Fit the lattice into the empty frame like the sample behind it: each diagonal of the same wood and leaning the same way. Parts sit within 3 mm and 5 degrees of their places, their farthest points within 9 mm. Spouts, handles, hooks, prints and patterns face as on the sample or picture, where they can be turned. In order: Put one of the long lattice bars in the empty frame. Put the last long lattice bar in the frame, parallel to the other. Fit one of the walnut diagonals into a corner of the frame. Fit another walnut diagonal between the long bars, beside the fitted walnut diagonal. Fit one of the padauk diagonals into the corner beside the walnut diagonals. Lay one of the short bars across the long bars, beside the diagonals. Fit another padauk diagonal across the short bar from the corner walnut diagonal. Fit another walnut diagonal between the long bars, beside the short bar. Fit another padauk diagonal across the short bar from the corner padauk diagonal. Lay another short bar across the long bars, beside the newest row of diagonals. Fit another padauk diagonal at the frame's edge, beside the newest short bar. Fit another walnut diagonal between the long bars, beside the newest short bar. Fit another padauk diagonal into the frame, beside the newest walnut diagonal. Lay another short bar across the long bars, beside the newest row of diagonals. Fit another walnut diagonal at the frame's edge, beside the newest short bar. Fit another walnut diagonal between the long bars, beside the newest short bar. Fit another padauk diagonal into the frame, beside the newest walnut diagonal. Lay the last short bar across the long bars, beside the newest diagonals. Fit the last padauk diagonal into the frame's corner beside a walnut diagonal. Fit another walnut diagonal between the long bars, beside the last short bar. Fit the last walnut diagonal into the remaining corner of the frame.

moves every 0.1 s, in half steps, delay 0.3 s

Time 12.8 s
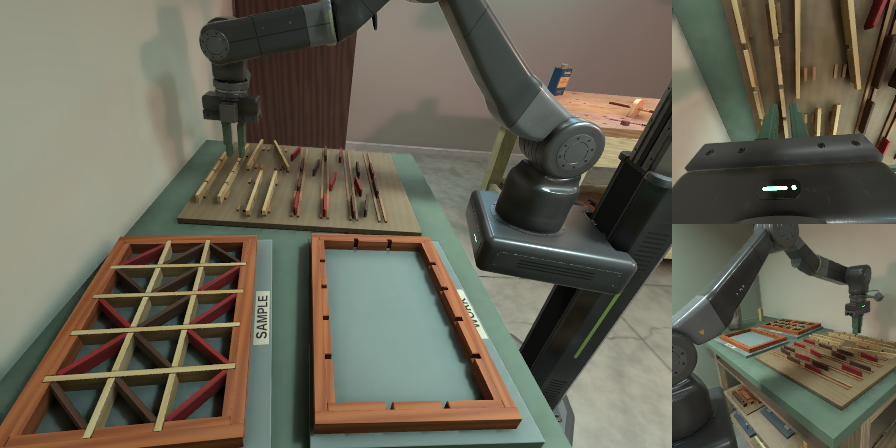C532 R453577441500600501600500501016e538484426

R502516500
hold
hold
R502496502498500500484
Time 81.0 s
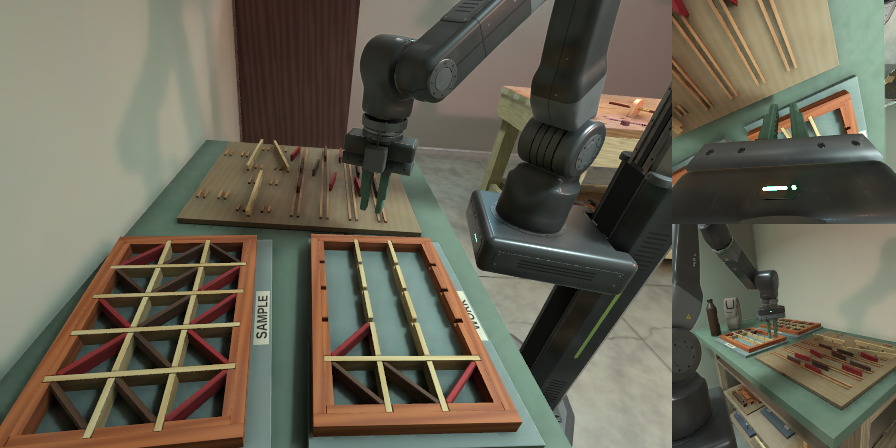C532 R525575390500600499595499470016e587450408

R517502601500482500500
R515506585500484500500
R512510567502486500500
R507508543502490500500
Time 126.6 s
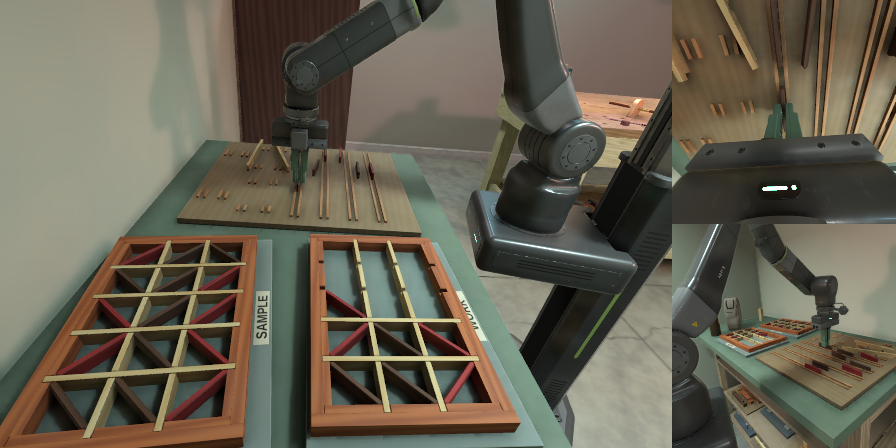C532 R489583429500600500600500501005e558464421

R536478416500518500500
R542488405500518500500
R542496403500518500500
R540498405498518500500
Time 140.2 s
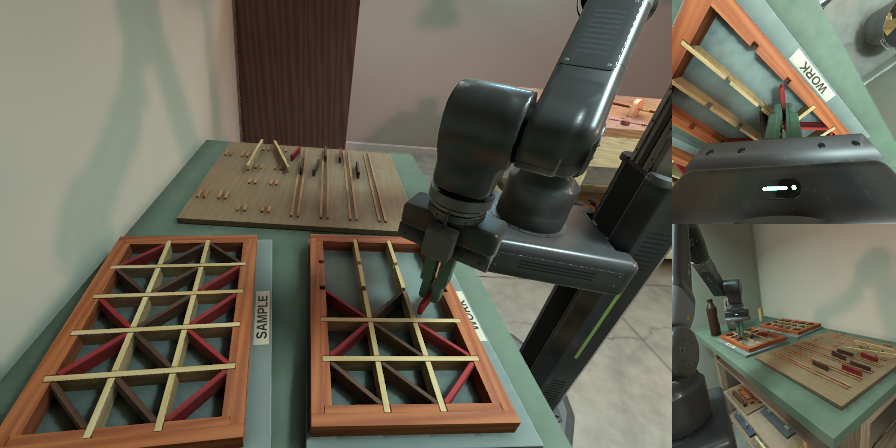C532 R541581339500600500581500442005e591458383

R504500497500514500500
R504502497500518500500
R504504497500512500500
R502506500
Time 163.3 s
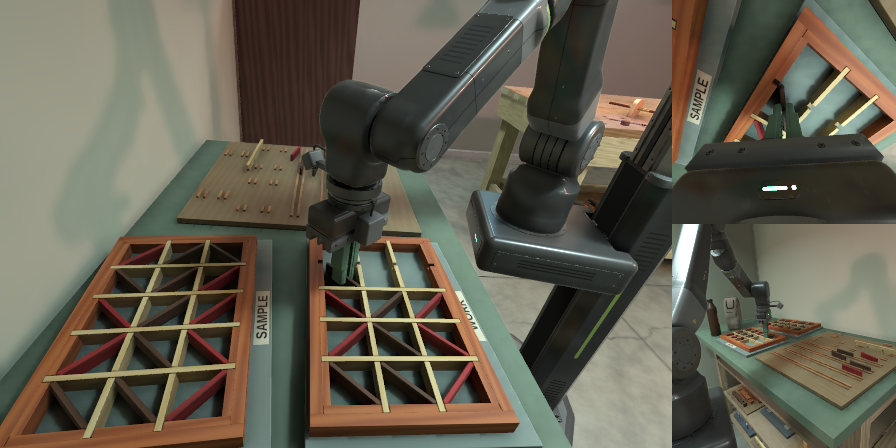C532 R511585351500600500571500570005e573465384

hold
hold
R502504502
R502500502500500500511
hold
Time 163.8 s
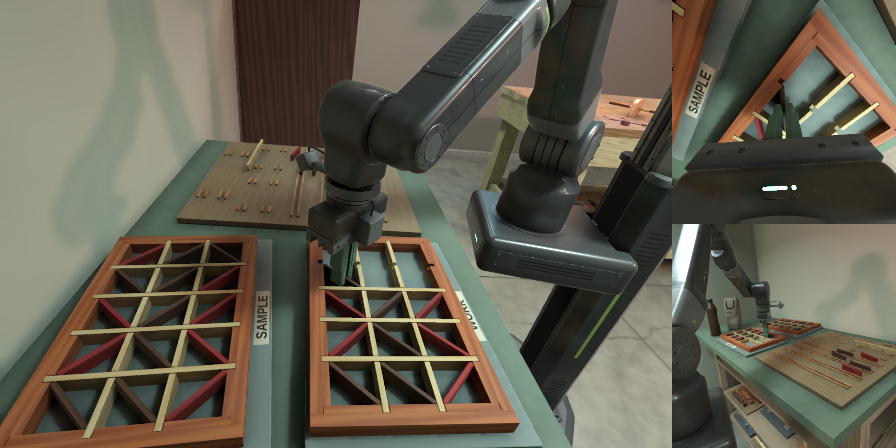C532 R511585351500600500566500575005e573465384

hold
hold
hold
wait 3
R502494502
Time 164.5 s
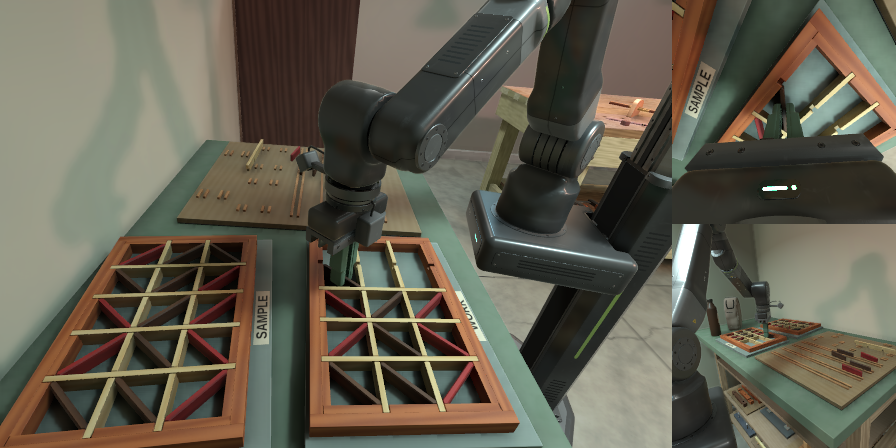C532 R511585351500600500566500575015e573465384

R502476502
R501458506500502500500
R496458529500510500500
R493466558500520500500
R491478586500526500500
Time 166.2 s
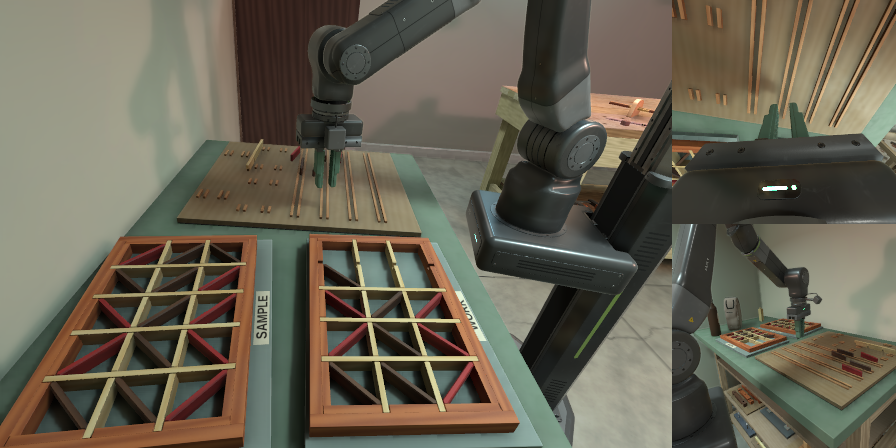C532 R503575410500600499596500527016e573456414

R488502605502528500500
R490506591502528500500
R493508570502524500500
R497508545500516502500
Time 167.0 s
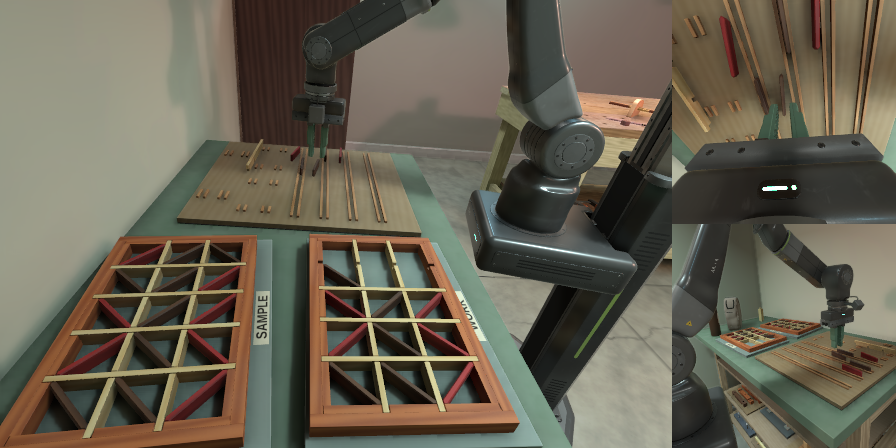C532 R497577450500600499599500487016e566459431

hold
hold
R502500500
R502500498
R502500498
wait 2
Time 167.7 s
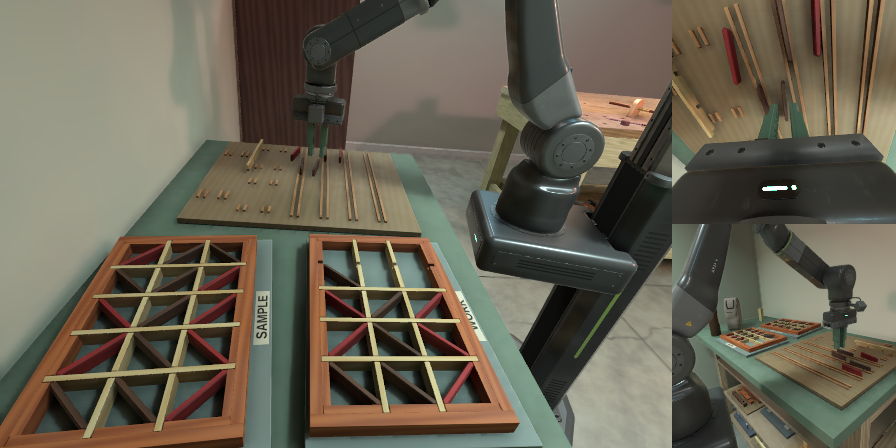C532 R497577452500600500599500486016e565459432

R502514500
R504530499
R502534500
R502528500
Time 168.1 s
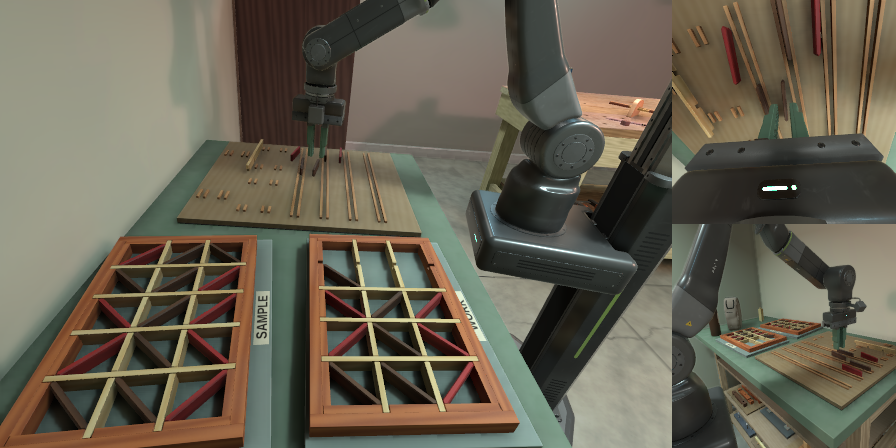C532 R497578452500600500599500486016e565459432

R504516499
R502504500
hold
R502498500500500500484
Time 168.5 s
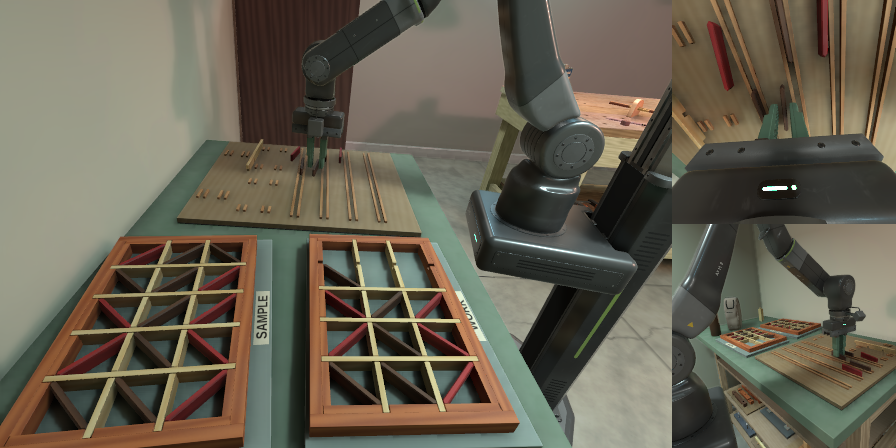C532 R498585452500600500599500486016e561462432

hold
hold
hold
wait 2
R500496500
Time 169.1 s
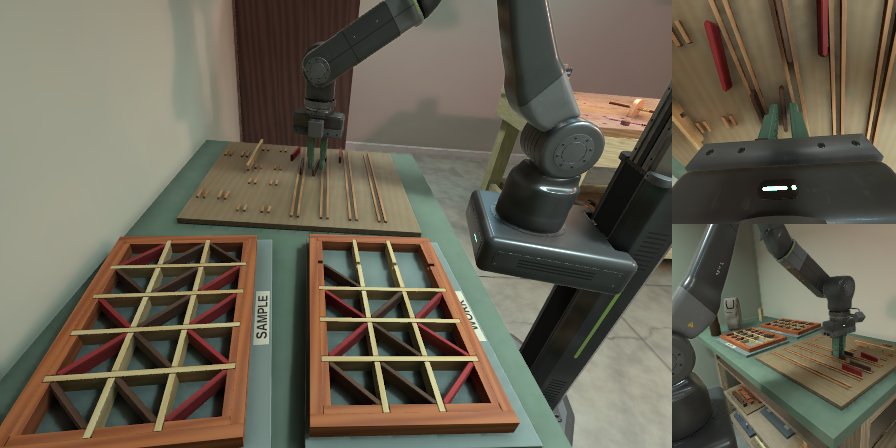C532 R498585452500600500599500486009e561462432

R500476500
R503458495
R510456474500504500500
R517464451500508500500
R523474428500512500500
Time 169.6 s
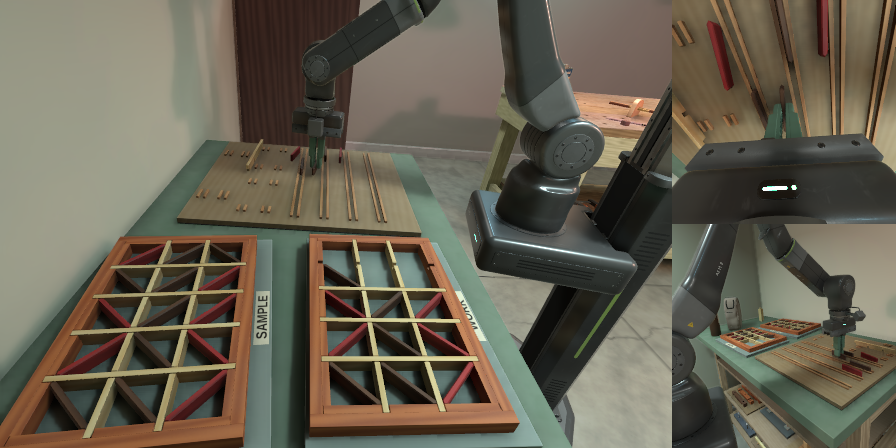C532 R497583452500600500599500486005e562461432

R525482411500512500500
R528492405500512500500
R528496405500514500500
R528498407498514500500
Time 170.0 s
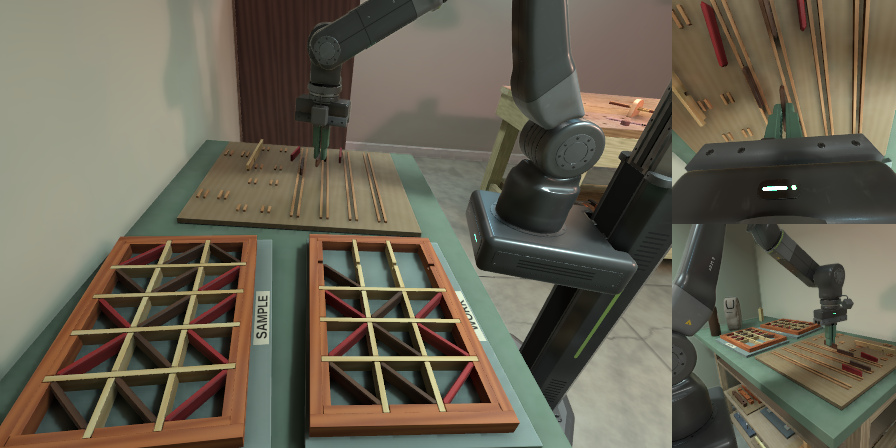C532 R500575442500600500598500481005e570456427

R528498407498512498500
R528498407498512498500
R528500405500512500500
R528498405500512500500
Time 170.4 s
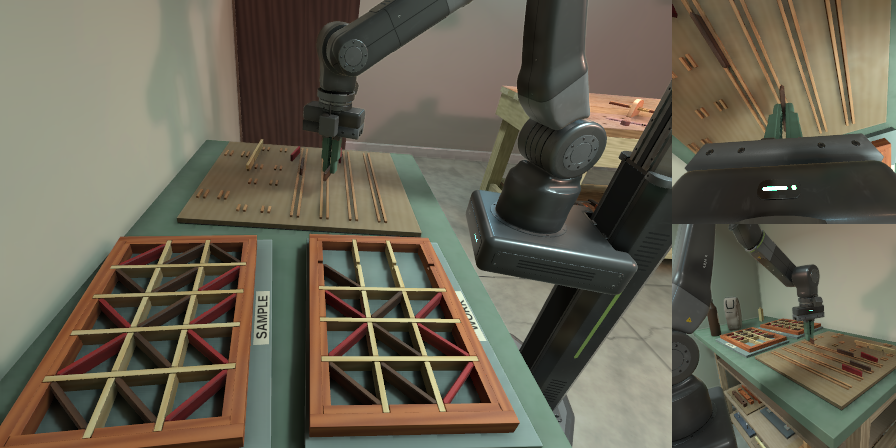C532 R506574421499600501596501471005e576454418

R528498407498514500500
R528498407498514500500
R528498407498512500500
R528500407498512500500
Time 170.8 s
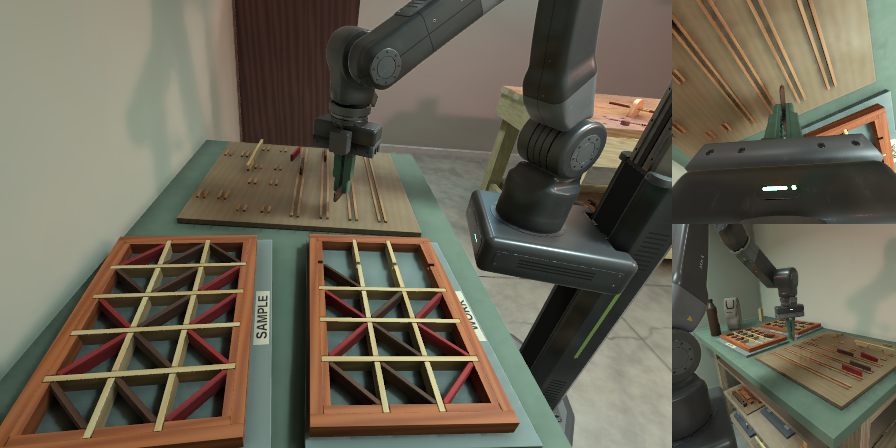C532 R512574399500600501592500462005e580453410

R528500407498512500500
R528502407500512500500
R527504411500512500500
R523508424498512498500
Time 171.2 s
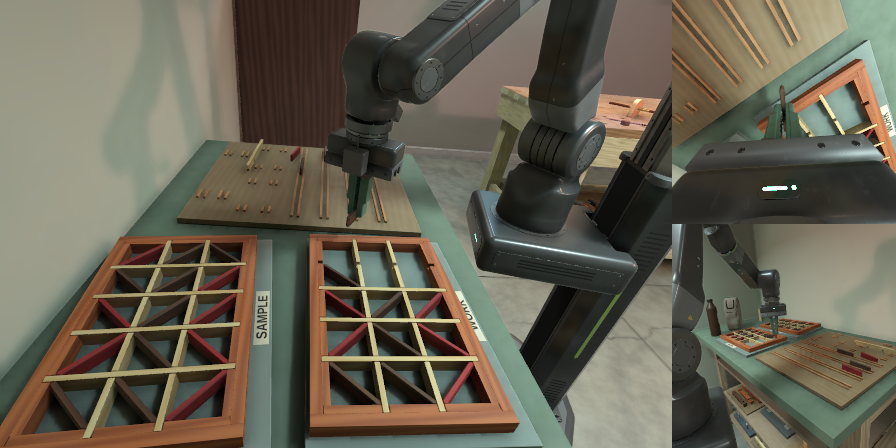C532 R518574378500600500588500453005e583454402

R517510443498512498500
R512510462
R509506476
R503504491
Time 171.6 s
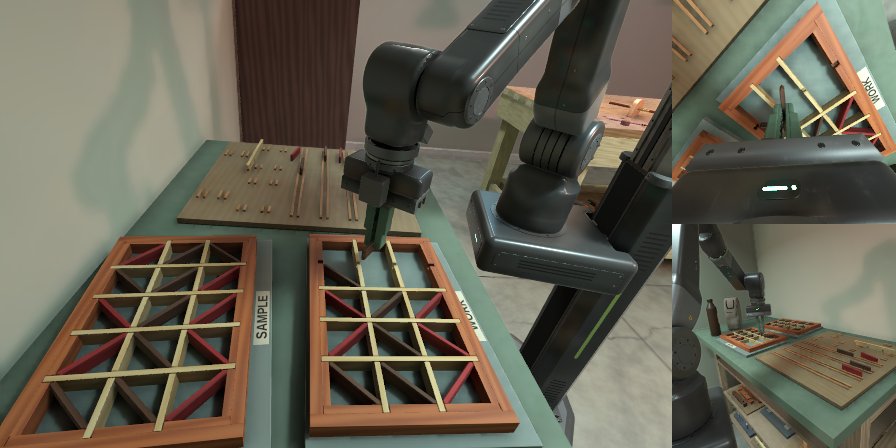C532 R523575359500600501583500445005e584456393

hold
R502498502500502500500
R502498502
hold
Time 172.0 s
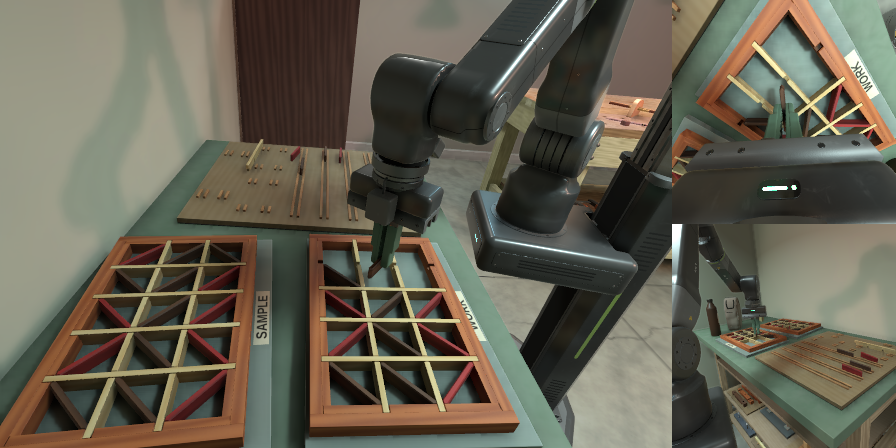C532 R525577353500600500582500442005e584457389

hold
hold
R501498504
hold
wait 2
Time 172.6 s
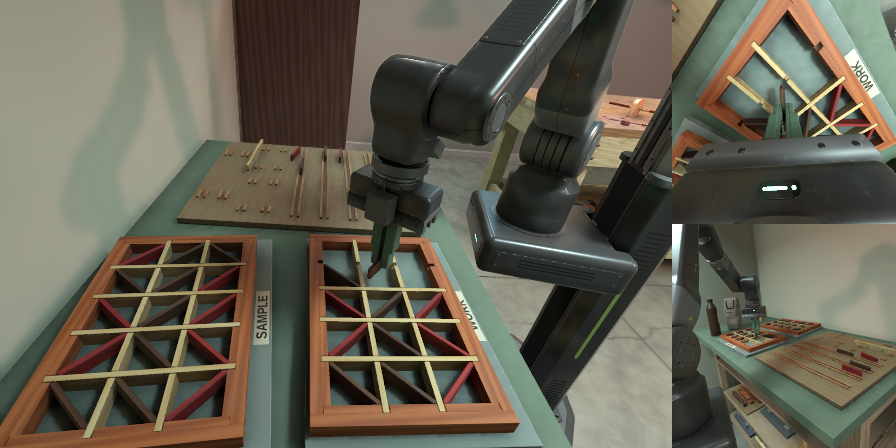C532 R525577353500600500581500441005e584457389

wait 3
R502518502
R503536504
R500536500
R500526498
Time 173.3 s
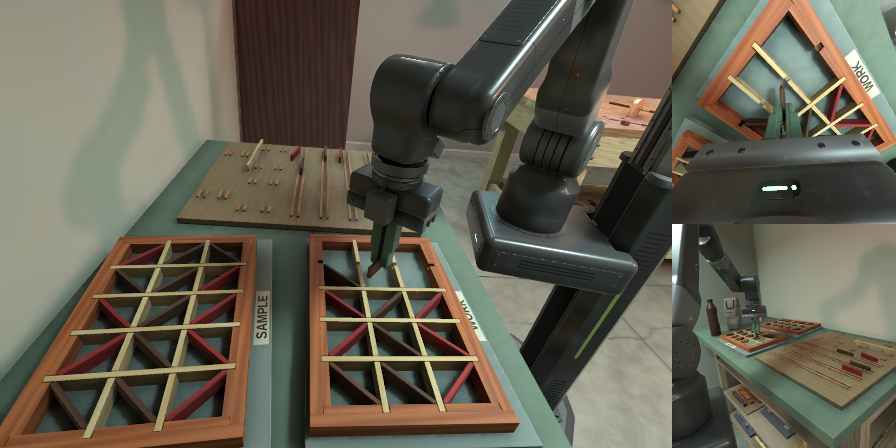C532 R525578353500600500581500441005e584457389

R499514496498504502500
R501504496500508502500
R506500497500514500500
R506500497500516500500
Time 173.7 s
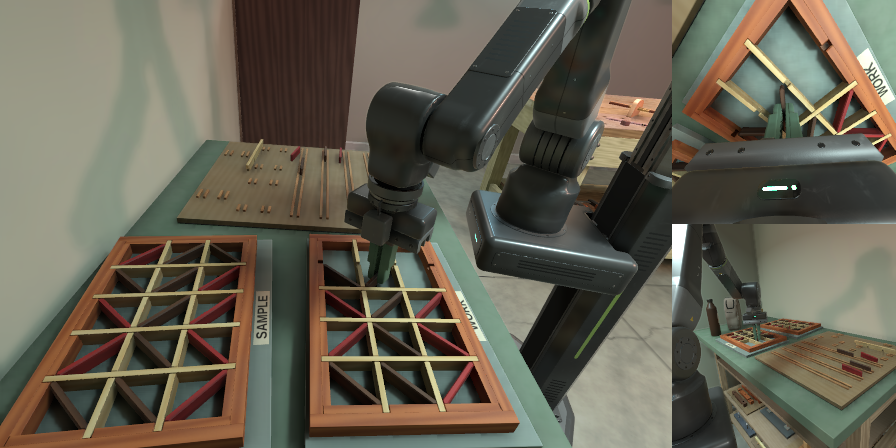C532 R525585352500600500581500441005e581460386

R504502499500510500500
R502504500
hold
hold
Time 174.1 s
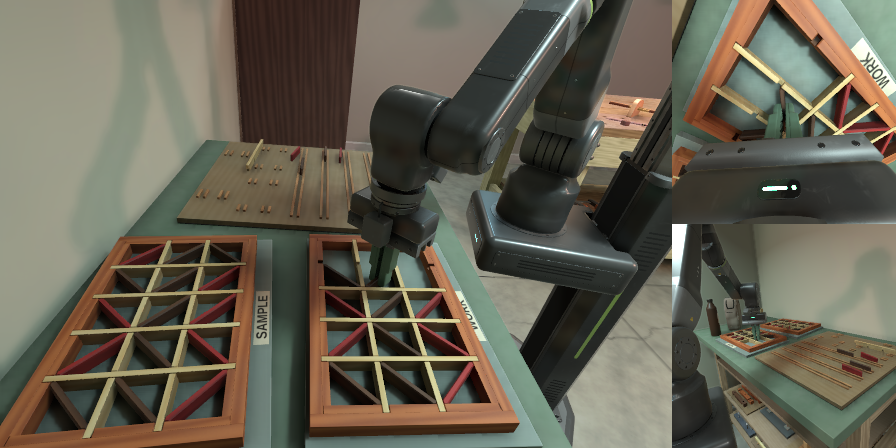C532 R526585352500600500575501433005e581460385

R502502502
R502500502500500498511
hold
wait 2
R500496502
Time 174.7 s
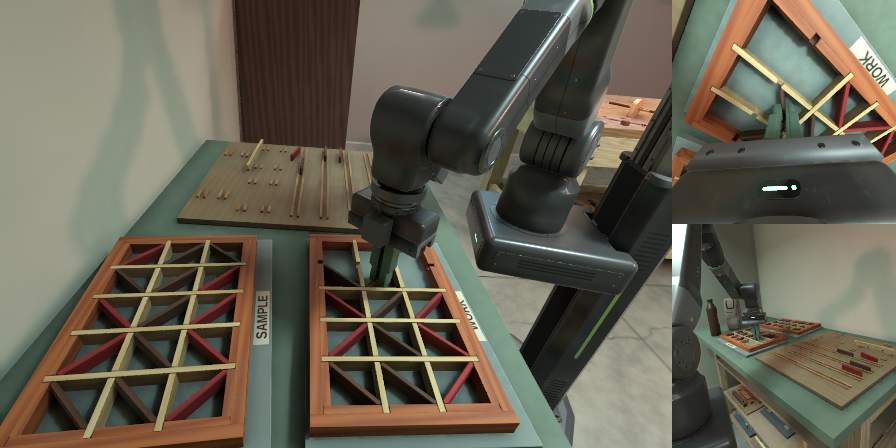C532 R526585352500600500574500433005e581460385

R501476504
R501456508
R498454529500494502500
R494466555500488500500
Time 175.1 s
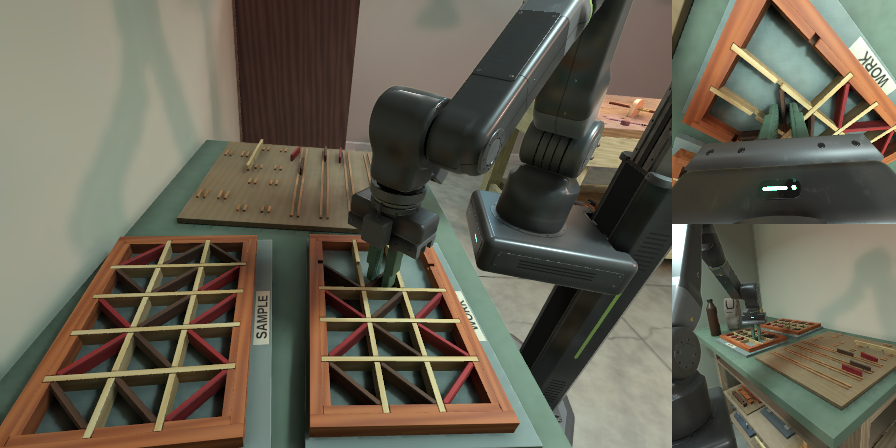C532 R526585351500600500574500433016e581460385

R493478584500486500500
R491486602500484500500
R490494609500484500500
R490498607500484500500
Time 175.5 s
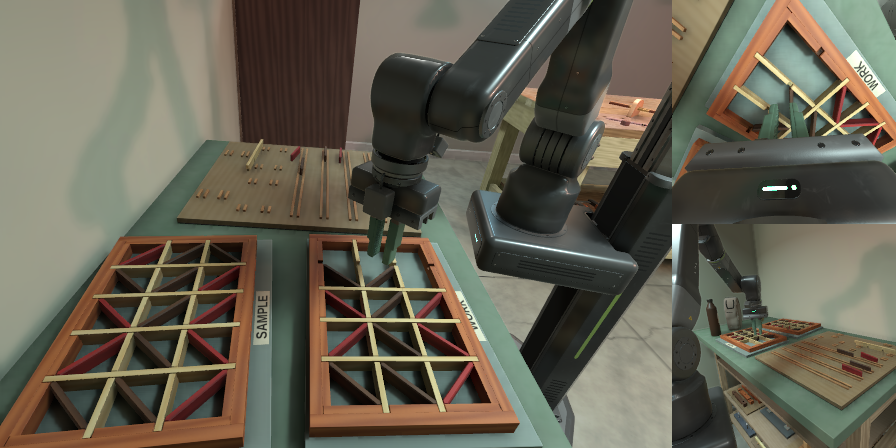C532 R525577358500600500577500436016e585456392

R490498607500484500500
R490498609500484500500
R488498609502484502500
R490500609502482502500
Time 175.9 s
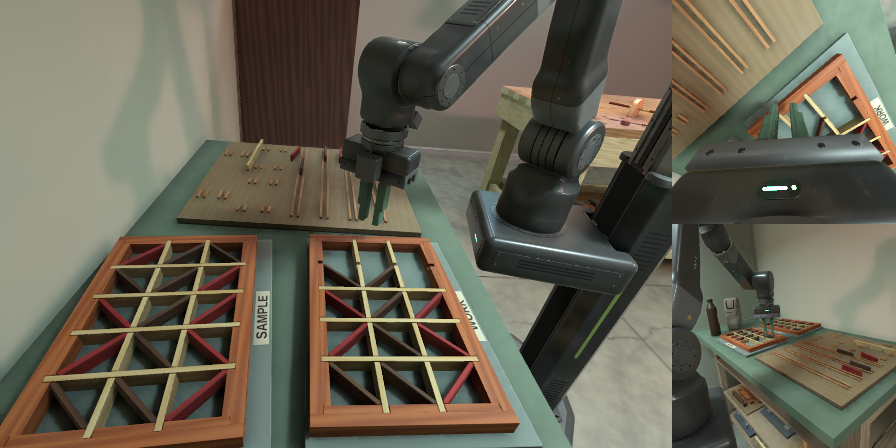C532 R523575381500600500584500446016e585452403

R490500609502482500500
R490498609502484500500
R490498609500484500500
R490498607500484500500
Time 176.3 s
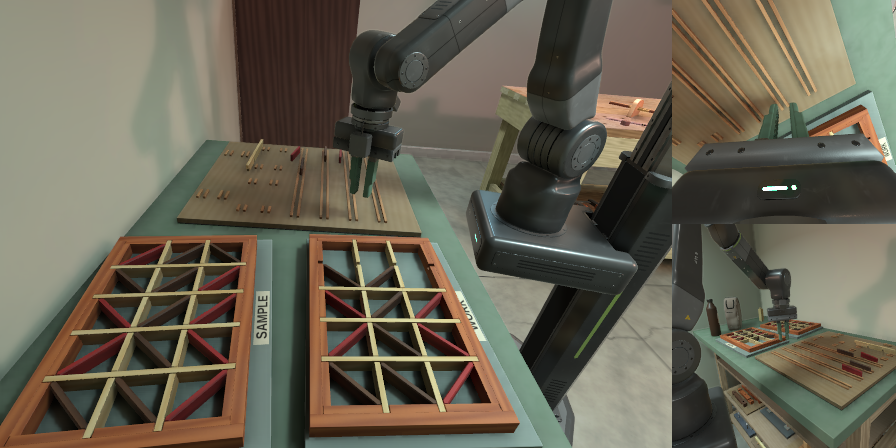C532 R520575404500600500591500458016e585450413

R488500607502484502500
R488500609502484502500
R490500609502484500500
R490500607502484500500
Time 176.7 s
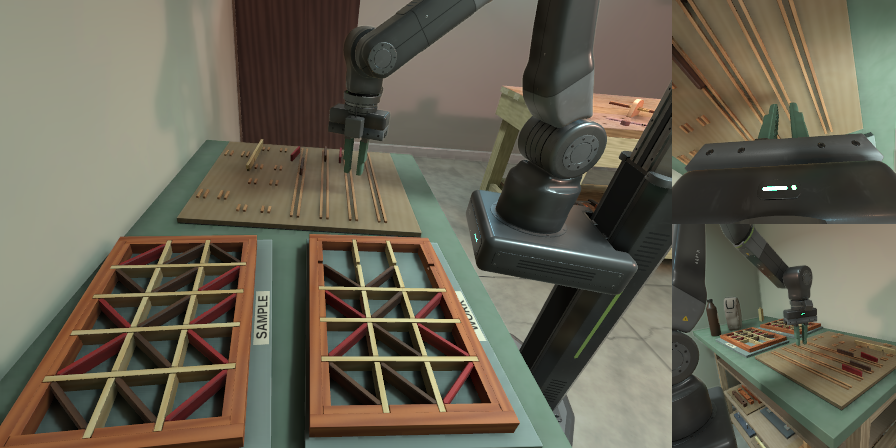C532 R518575428500600499595499469016e582450422

R490500607502482500500
R490502605502482500500
R491506588500484500500
R492508568500488502500
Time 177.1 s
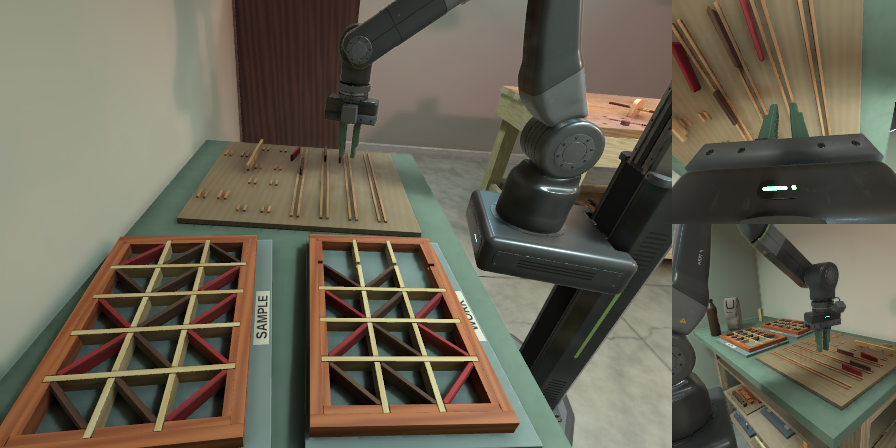C532 R515575455500600500599500483016e577453434

R497508545502492502500
R498506527
R500504510502498500500
R502500502
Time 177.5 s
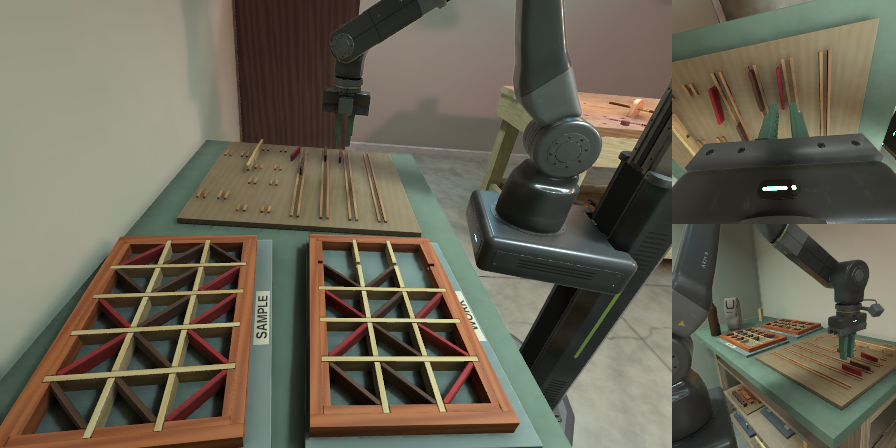C532 R513577472500600499600500493016e573455440

hold
hold
hold
hold
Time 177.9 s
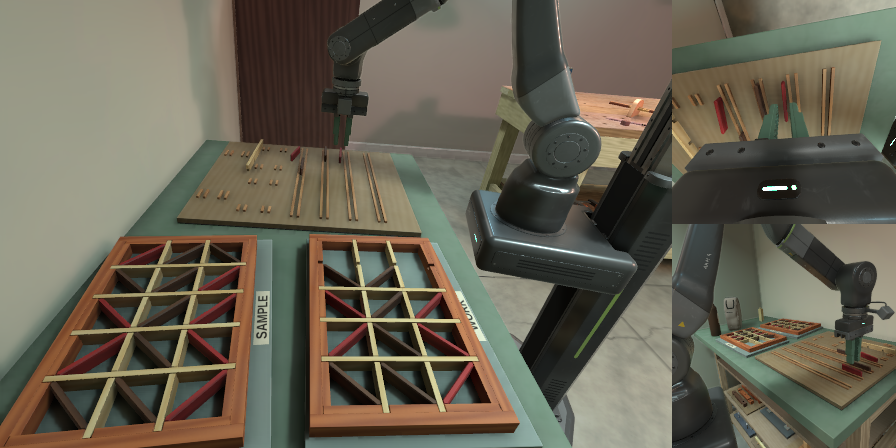C532 R512578476500600500600500496016e572456442

R502500498
hold
R502498498
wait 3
R502514498
R502530498
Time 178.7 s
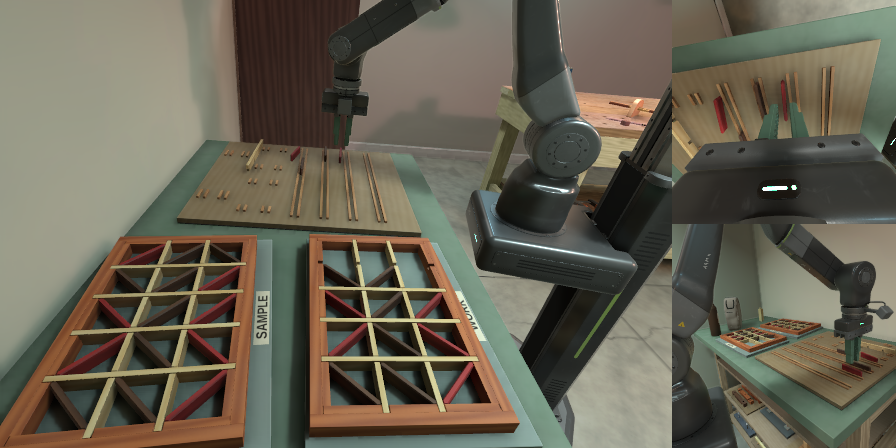C532 R512578475500600500600500496016e572456442

R502534498
R502528500
R504516499
hold
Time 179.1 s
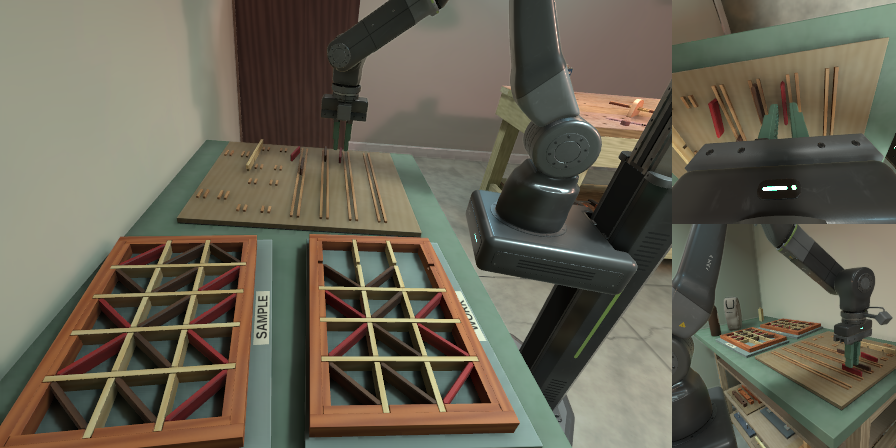C532 R512582475500600500600500496016e570457442

hold
R500498500500500500484
hold
hold
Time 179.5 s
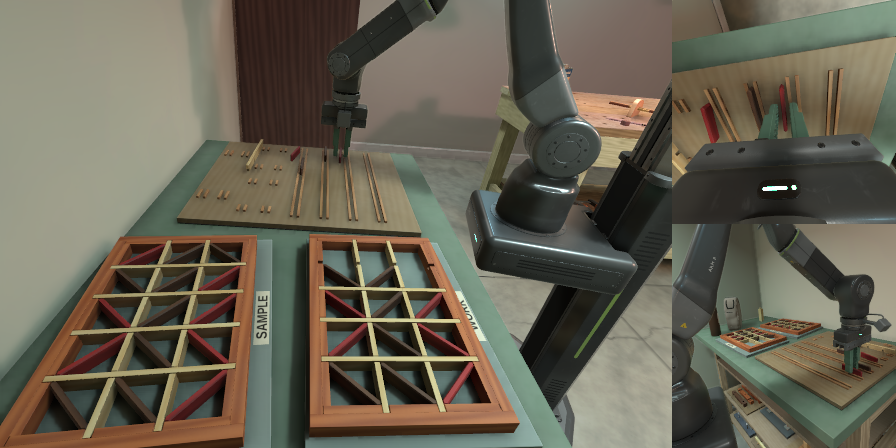C532 R513585475500600500600500496016e568459443

hold
hold
hold
R502496498
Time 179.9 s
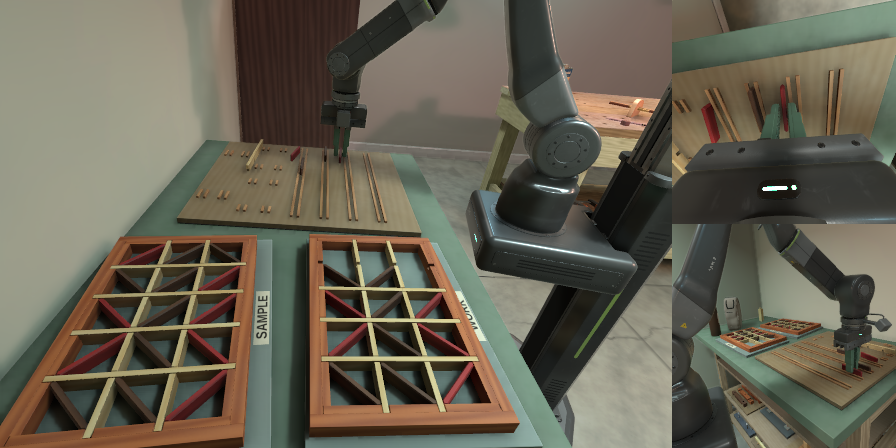C532 R513585475500600500600500496005e567459443

R502478498
R503458495
R508454472500504500500
R514462445500510500500
R520474418500512500500
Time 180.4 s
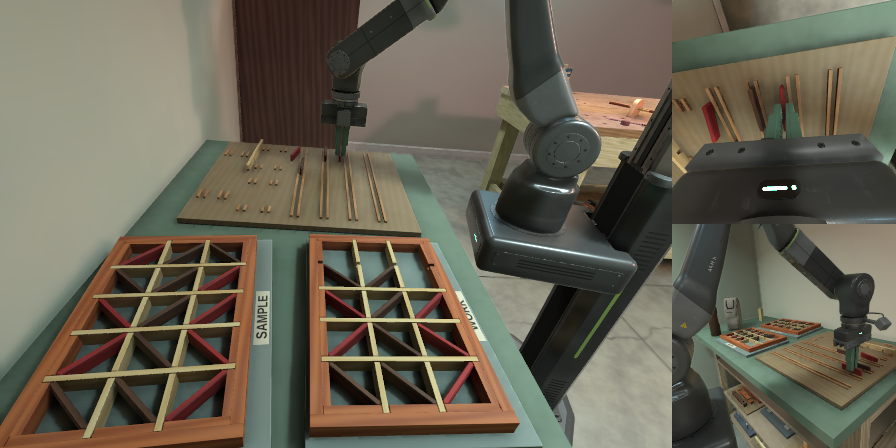C532 R513583475500600500600500496005e569458443

R523484401498514500500
R524492395498514500500
R526496395500514500500
R524498393500514500500
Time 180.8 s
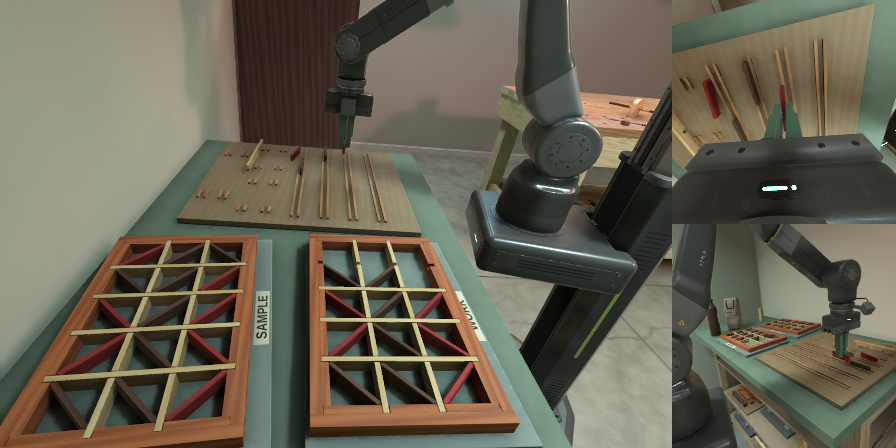C532 R515575464500600501599500490005e577453436

R524498395498514500500
R524500395498514500500
R524500395498514500500
R524500395498514500500
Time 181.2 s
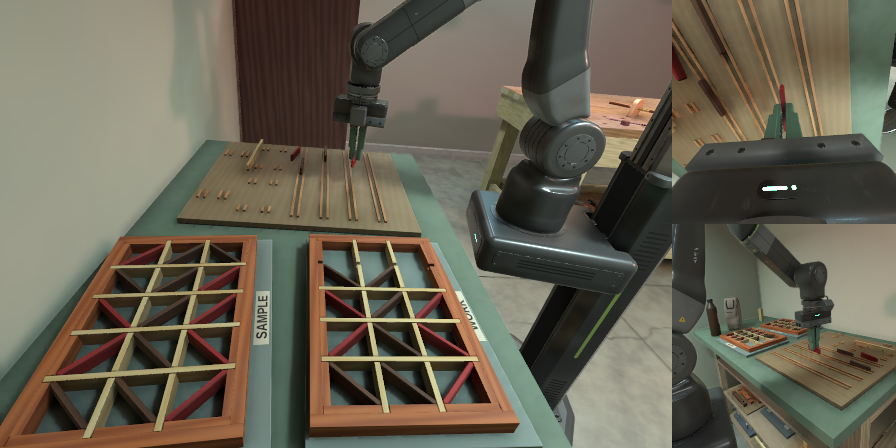C532 R520574440500600501598500479005e584450426

R524498395498514500500
R524498395498512498500
R524500395498512498500
R524500395498514500500
